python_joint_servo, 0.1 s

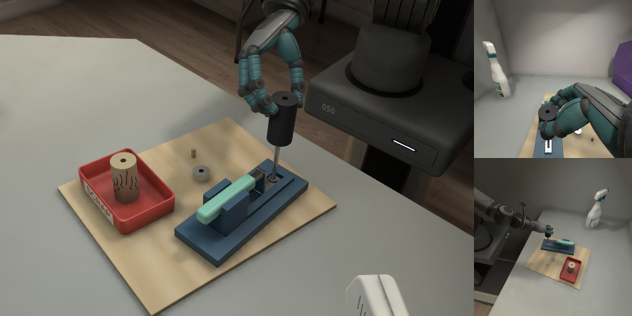R joints -14 -10 -23 131 68 23 -30, 479 41 915, 25 64 -73, 93 -36 1, 25, tips 13 19 104, 20 57 105, 5 57 105. Torso joints 391. Camera 918 315 1259, -61 -46 -65, -64 76 6
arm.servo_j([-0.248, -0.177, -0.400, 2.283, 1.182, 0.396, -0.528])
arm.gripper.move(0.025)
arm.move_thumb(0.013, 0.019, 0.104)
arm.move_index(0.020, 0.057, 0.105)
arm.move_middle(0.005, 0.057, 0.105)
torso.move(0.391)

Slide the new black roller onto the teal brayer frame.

arm.servo_j([-0.256, -0.171, -0.408, 2.292, 1.219, 0.391, -0.567])
arm.gripper.move(0.011)
arm.move_thumb(0.014, 0.031, 0.102)
arm.move_index(0.019, 0.051, 0.103)
arm.move_middle(0.005, 0.051, 0.103)
